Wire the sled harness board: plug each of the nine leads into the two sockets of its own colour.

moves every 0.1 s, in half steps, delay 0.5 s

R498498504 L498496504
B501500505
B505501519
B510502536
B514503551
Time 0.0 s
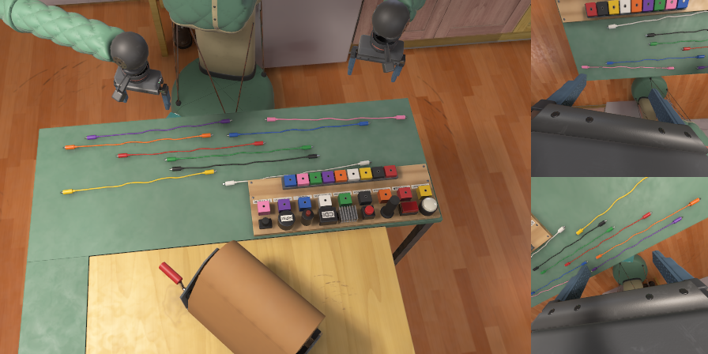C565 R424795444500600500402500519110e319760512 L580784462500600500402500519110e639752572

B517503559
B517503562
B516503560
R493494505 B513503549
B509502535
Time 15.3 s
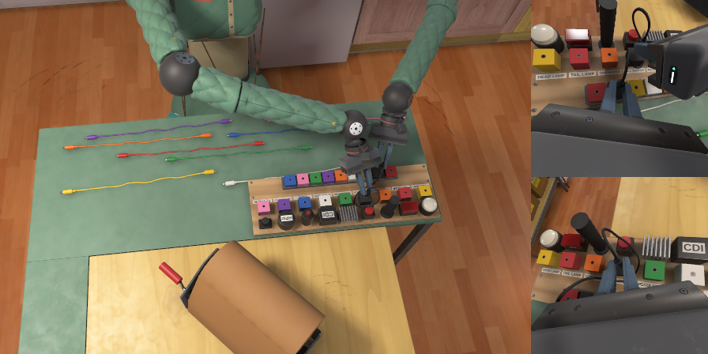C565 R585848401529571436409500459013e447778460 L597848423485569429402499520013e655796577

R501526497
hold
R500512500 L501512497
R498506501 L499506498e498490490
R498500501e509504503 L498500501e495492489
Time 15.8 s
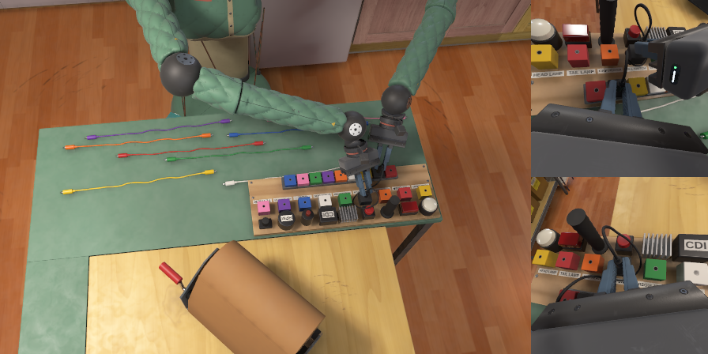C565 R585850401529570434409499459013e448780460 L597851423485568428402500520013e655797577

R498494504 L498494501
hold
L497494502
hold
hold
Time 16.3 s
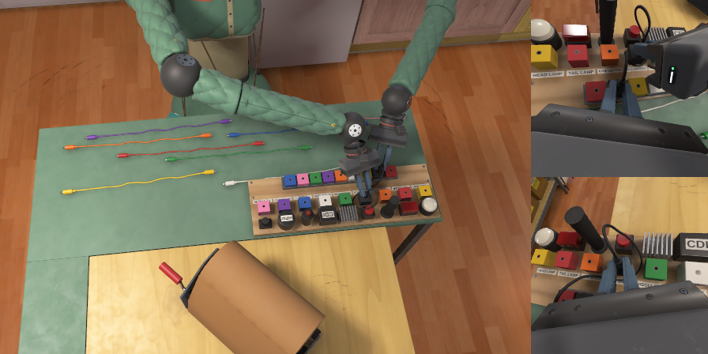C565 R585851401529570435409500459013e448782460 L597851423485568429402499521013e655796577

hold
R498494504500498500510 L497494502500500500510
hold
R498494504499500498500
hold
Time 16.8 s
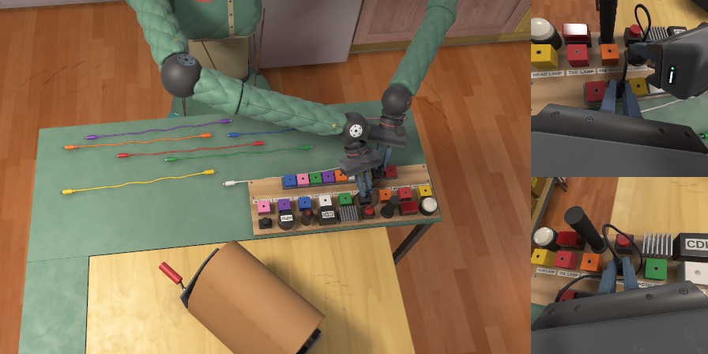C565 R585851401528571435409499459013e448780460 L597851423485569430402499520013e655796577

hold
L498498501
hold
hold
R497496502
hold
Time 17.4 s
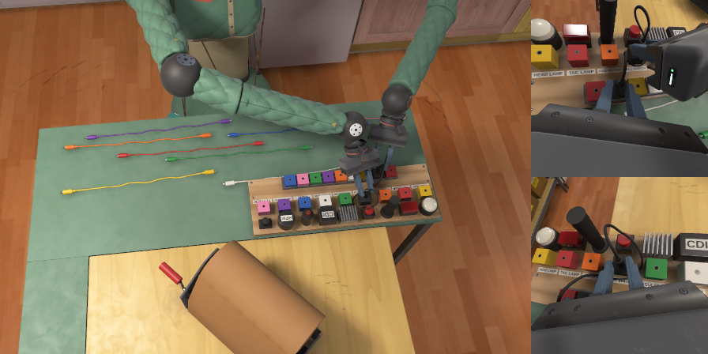C565 R585850402529571435409499459023e447779460 L597850423485569430402499520023e655796577

R496494505 L498494504
R496490508 L500490507
R493480515 L499480513
R490470521 L499470516
R483458529502498503500 L496460519501502497500
R476454536503496505500e492474503 L496454522504504495500
R464456539507494510500 L494454523509506492500
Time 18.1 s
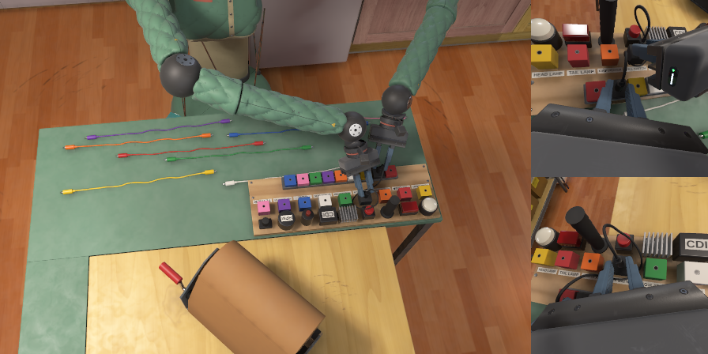C565 R585850402529571435409499459023e447779460 L597850423485569430402499520023e655796577

R454456542507490514500 L493458525511508488500
R442466543511486519500 L490466524516512484500
R431472541513482525500 L488472525520516479500
R420484536517478532500e461482496 L487482524523520474500
R413494529519476535500e463488496 L488496521528522471500e491470448
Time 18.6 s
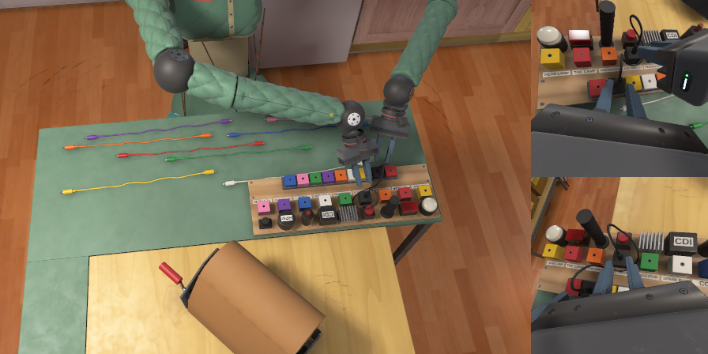C565 R581843408528572437409498458023e443773460 L597842427485570430402501522023e656796581

R406506522522474538500e464498493 L488506518532524468500e487464439
R401516515524472542500e467508491 L487512516533524467500
R399518509522472543500e473510492 L489516515532524466500
R400516503521472541500e478510493 L490516514532524466500
R400516499522472543500e483516493 L492514513532526466500
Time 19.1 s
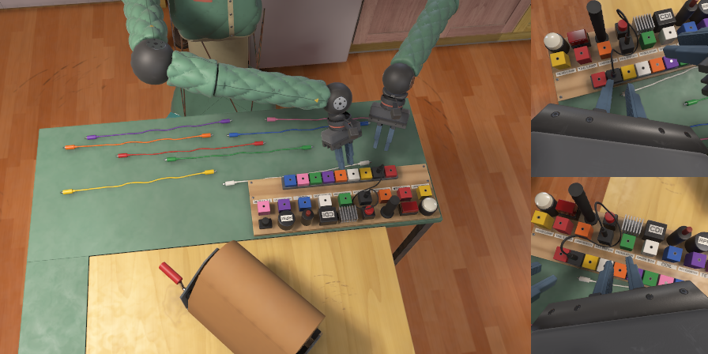C565 R566835418521583448418486445023e430763459 L595835433490582444407513535023e655792578

R399516495524472542500e488516494 L492514510533526467500
R398516493525472543500e489514495 L490514507534526464500
R398514490522472543500e495512496 L491514504532524466500
R396516490522470543500e497512495 L492514503532524466500
R397516491522470543500e499512496 L494516502532526466500
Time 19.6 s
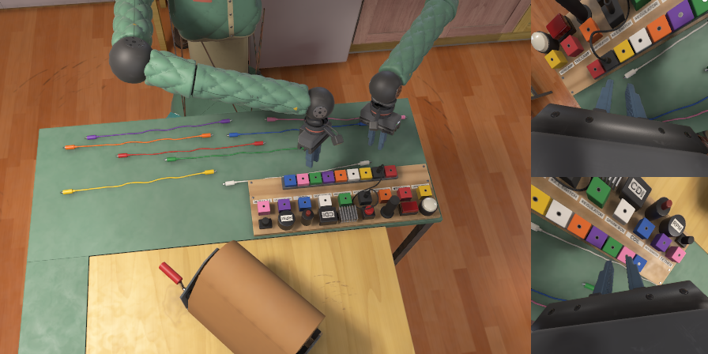C565 R540839421498595468443473422023e417761458 L592839437508595471424525560023e651783563

R402516492521472541500e502512496 L492514498530526467500
R404516496520474540500e502512496 L493516497530524467500
R410514497519476538500e502512496 L494514495530522470500
R420514497516478533500e505512497 L494512495525520473500
R433512498515480529500e508510497 L493510497521516478500
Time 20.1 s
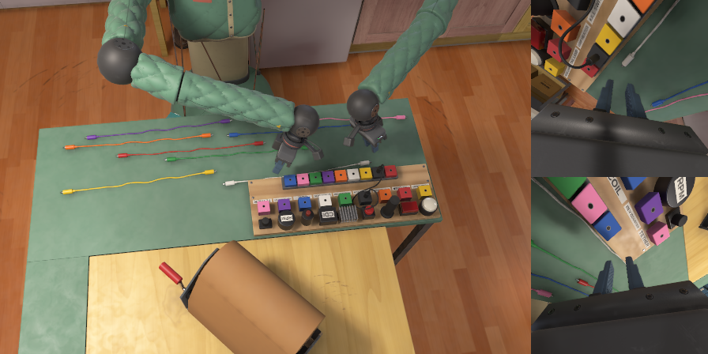C565 R513844419468593484477476406023e411761457 L591844438534594495449523583023e643775545

R448508499512484524500e517496503 L495508496516512481500
R461506500507490517500e523486506 L496504498513510486500
R471504501505492511500e523488506 L497502499509508489500
R481500501505496507500e517500500 L497500499505506494500
R488500501502498503500
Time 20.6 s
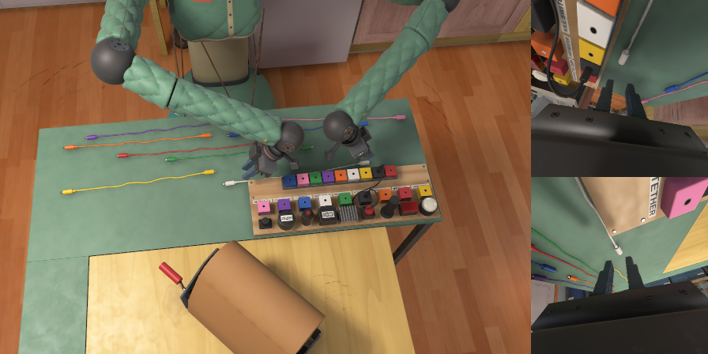C565 R489848417441580489506491401023e407760457 L589848437560580509474509596023e632769528

R493498500
L498496501
hold
hold
R498508501 L498508501502500499496
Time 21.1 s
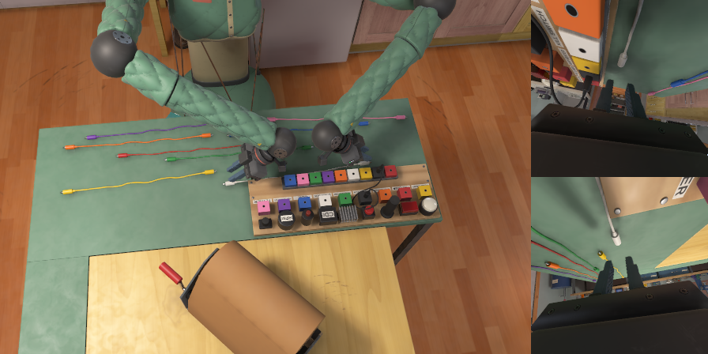C565 R480851417431571488517500401023e409755459 L589851436570571512483501599023e627768521

R500524500500498500500 L499522498
R500542500 L499540498
R499548498 L500548500
R498540501498500501500e523536491 L500540500
R499526503e523526494 L498526501
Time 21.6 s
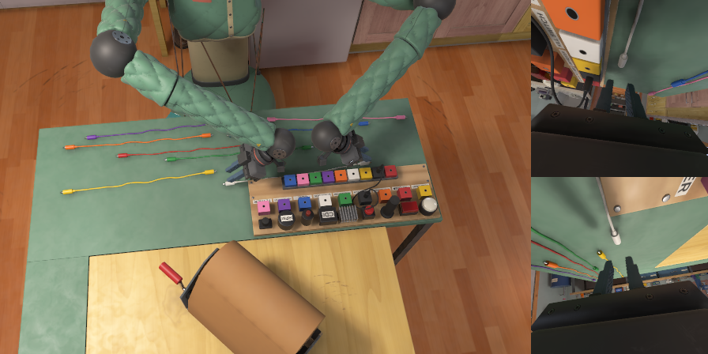C565 R479851416431571488517500401023e408755459 L589851436570571512483500599023e627768521

R499510503 L498508504
R497500502
L497496502
R497496502500500500477 L498496501500500500481
R498498501 L498498501
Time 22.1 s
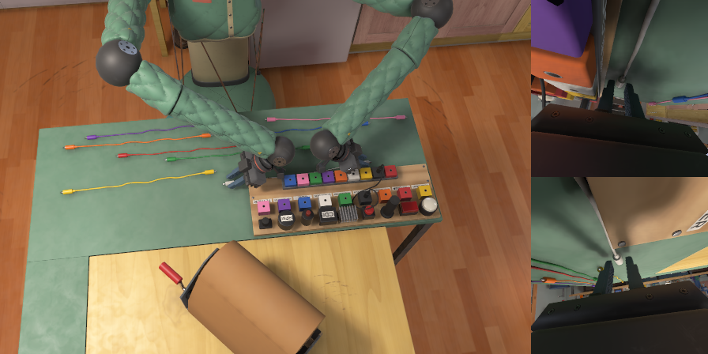C565 R479862416430570487518500402023e411761457 L589862435570570512483500599019e626773518

hold
hold
hold
hold
R499494503 L498492501
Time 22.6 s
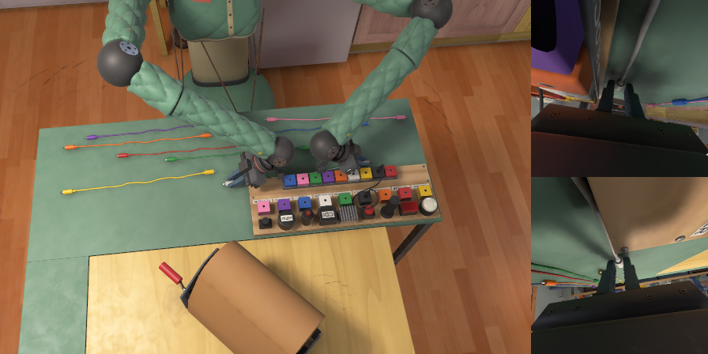C565 R479863416430570487518500402013e411762457 L589863435570570512483500599019e626773518

R499488503 L497486502
R504474502498502497500 L495474503497498502500
R511462505495504493500 L493462505495496503500
R517450507495508489500 L492448506493492507500e504488509
R526440509491512484500 L489438505488490511500e506482515
R534430511486516480500e504476509 L487430506484488516500
R544420514484520477500e504474509 L488422508480484521500
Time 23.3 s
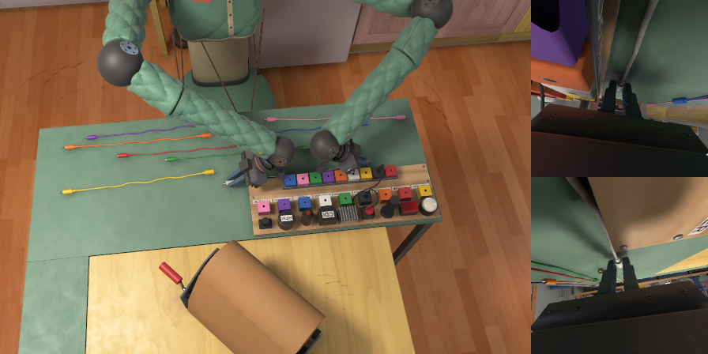C565 R480862416430570487518500402013e411762457 L589861435570571512483500599013e626773518

R554416514482526471500e500474510 L488416508475480524500
R561418514479528466500e500476510 L487416509473478528500
R563422514477530463500e501480509 L484422509470476530500
R569426515474532459500e501482509 L484428509468474532500
R569438515474534459500e505486507 L486438507468474532500
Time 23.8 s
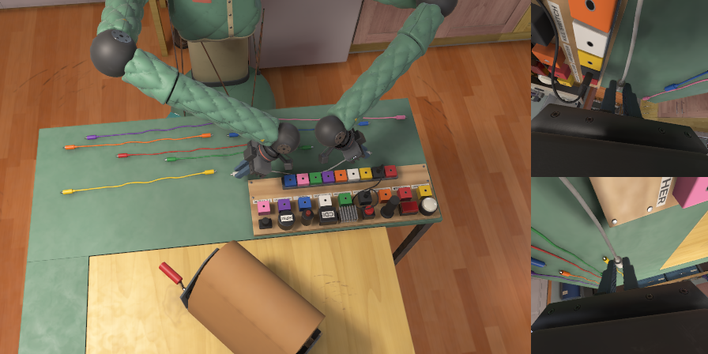C565 R487847418439578487507490401013e409755459 L587847436561579510474508596013e629768524

R571444514474534459500e509488506 L486444505470474533500
R568456514475532461500e511490505 L486454505470476533500
R568462514473532461500e513492505 L485460503467476533500
R568468514473532461500e518494505 L487468502467474533500
R568474511474534459500e522496504 L486474505468474534500
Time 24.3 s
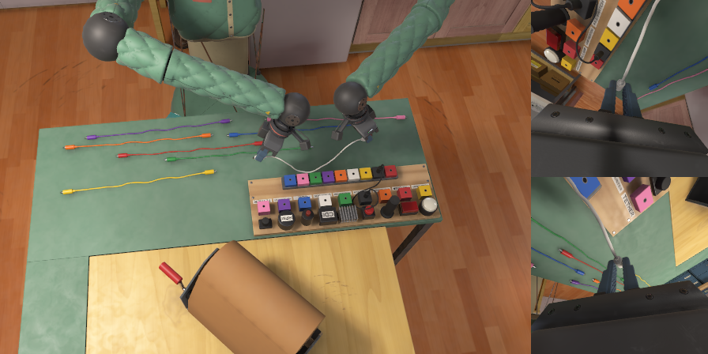C565 R505827421463591483473472408013e406745463 L584827438537593497450522584013e638767539

R568484507474534459500e528498502 L488484501468474534500
R569492501474532459500e534502501 L488494496467474533500
R564506490475530461500e539512497 L488506489470476530500
R560520478477530463500e546522493 L489520484470478530500
R551536462477526467500e550534487 L492536474472480527500
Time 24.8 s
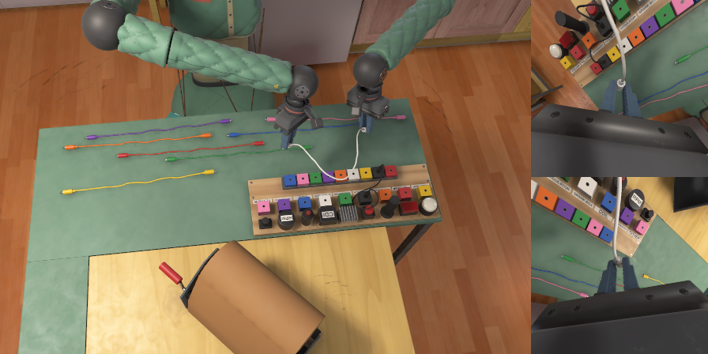C565 R524816425490594467436469429013e407739466 L581816438510596474425525561013e646772555

R545546452480524470500e552544484 L493546469475482524500
R539558444482522474500e552556481 L492558464479484519500
R531562440485518479500e551562479 L494562463483486517500
R523564442489512484500e546566478 L494562463486490512500
R516560445491510487500e541566479 L494556467490492510500
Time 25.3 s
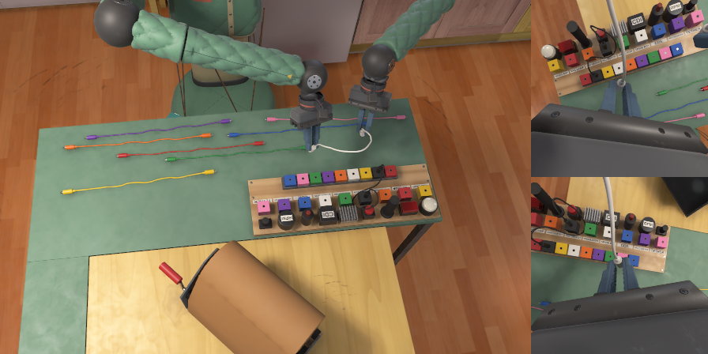C565 R542818421509585447411483458013e414738468 L578819436492585448408514536013e652782568

R508550455494508492500e534560482 L496548473493494507500
R505540465495504493500e529554485 L498542480493496505500
R503530476e524544488 L498530487
R500520486497502499500 L498518494498498501500
R499510496499502498500 L496508498
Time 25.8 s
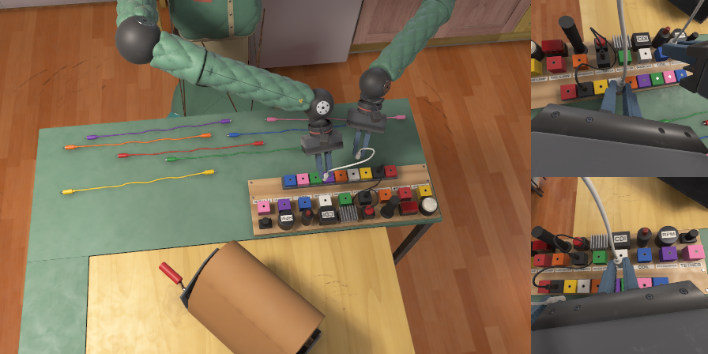C565 R552835406515574435403497475013e424749464 L577835425487574434403503523013e653789568

R498506501 L496504501
hold
L498496501
hold
hold
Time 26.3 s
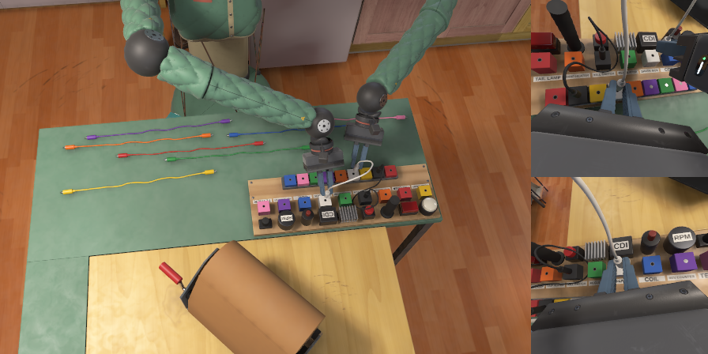C565 R553844398515572432402500478013e428757461 L577845421486571431402500519013e652792565

R498504501497500499500 L498502504
R500510500496500501500 L498508504
R498512501496500501500 L497512502
R498510501 L497510502
R496510501 L497510502
R497512499 L498512501
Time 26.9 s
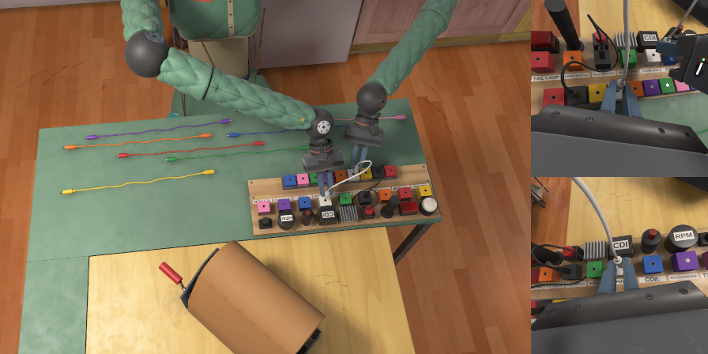C565 R553845398516571432402501479013e428758461 L577845420486571431402500520013e652792564

R497514499e518522497 L497514499
R499522498 L499518498
R501524497 L501522497
R501524497 L501524497
L501520497
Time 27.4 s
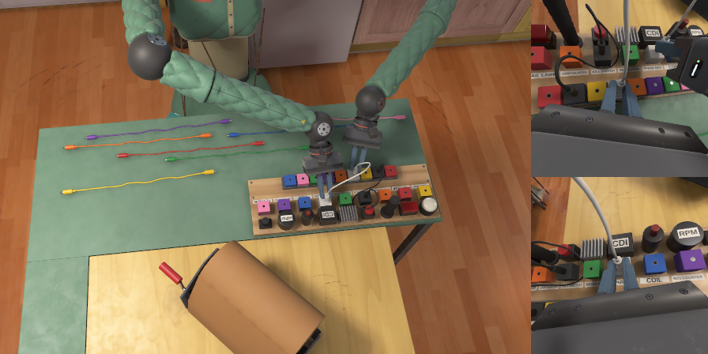C565 R553849398516570430402500478013e430760460 L577849421486571431402500520013e652793564

hold
R501514497 L501514497
R499508498 L499508498
R498502501 L498502501
R498496501 L498496501
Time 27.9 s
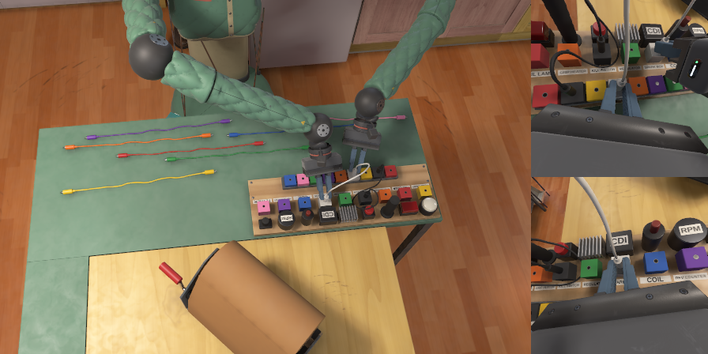C565 R553851398516569429402500479013e431762460 L577851421486570430402500520013e652794564

L497496502502500499500
hold
hold
hold
hold
